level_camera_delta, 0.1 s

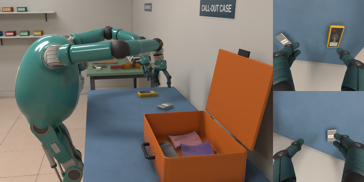R 151 437 1692, 18 98 2, -61 9 79, 81, tips 0 -50 146, 12 49 147, -12 49 147. L 70 455 1981, 17 98 2, -22 2 98, 102, tips 0 60 146, 12 -59 147, -12 -59 147. Base. Camera 1419, 0 27 96, 100 1 0

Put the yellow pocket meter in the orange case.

R500500499500500500501t500500500i500500500m500500500 L500500499500500500501t500499500i500500501m500500500 B500524500
